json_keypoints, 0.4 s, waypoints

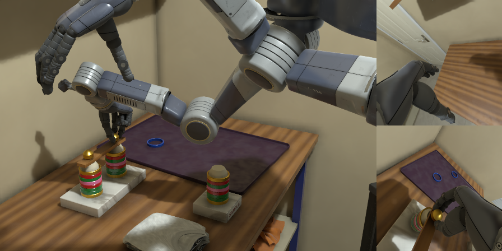R 411 -599 155, 0 0 -100, -66 -75 0, 18, tips 7 30 123, 25 62 125, 7 64 125, -10 42 56, -22 41 52. L 514 -40 508, 0 0 -100, -100 0 0, 96, tips 15 12 123, 21 -106 124, 4 -106 125, -13 -107 122, -28 -104 102. Base. Camera 571 643 721, -27 -88 -40, -95 30 -1
{"right": {"points": [411.7, -598.5, 274.5, 423.7, -584.7, 154.5, 399.0, -613.0, 154.6], "thumb": [6.8, 30.4, 123.1], "index": [24.9, 61.7, 124.8], "middle": [6.6, 64.2, 124.9], "ring": [-10.1, 41.7, 56.4], "little": [-21.6, 40.6, 51.8]}, "left": {"points": [514.0, -39.9, 628.1, 455.7, -39.5, 508.3, 571.7, -39.6, 508.0], "thumb": [15.1, 12.0, 123.1], "index": [21.1, -105.7, 124.2], "middle": [4.0, -106.2, 125.3], "ring": [-12.5, -106.9, 121.5], "little": [-28.1, -104.4, 102.2]}, "base": [0.0, 0.0, 0.000]}

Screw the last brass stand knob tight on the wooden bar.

{"right": {"points": [410.4, -598.7, 274.9, 418.7, -593.3, 154.9, 401.2, -603.1, 155.0], "thumb": [22.5, 55.9, 114.0], "index": [21.8, 51.8, 121.1], "middle": [5.9, 51.1, 119.8], "ring": [-10.3, 42.8, 55.2], "little": [-21.3, 41.0, 51.5]}, "left": {"points": [513.1, -39.2, 628.4, 455.0, -38.9, 508.4, 571.0, -39.1, 508.3]}, "base": [-0.1, 0.7, 0.000]}
